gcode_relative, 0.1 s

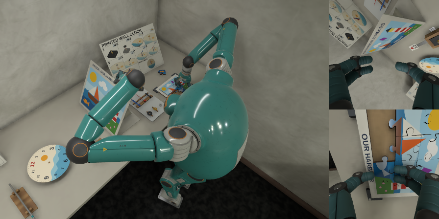R 239 -363 15, 2 1 -100, 97 -23 1, 38, tips 0 -28 130, 12 27 131, -12 27 131. L 404 102 351, 61 -22 -76, -26 85 -46, 45, tips 0 31 130, 12 -31 131, -12 -31 131. Base. Camera -60 604 1077, 24 -56 -80, -88 -47 7

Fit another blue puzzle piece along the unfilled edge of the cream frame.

T1 G91 G1 X-0.2 Y-0.1 Z2.8 A0.0 B0.0 C0.0 S45.4
T1 M100 (thumb) 0.0 -1.0 -0.1
T1 M100 (index) 0.0 0.9 0.0
T1 M100 (middle) 0.0 0.9 0.0
T2 G91 G1 X0.0 Y0.0 Z0.0 A0.0 B0.0 C0.0 S45.3
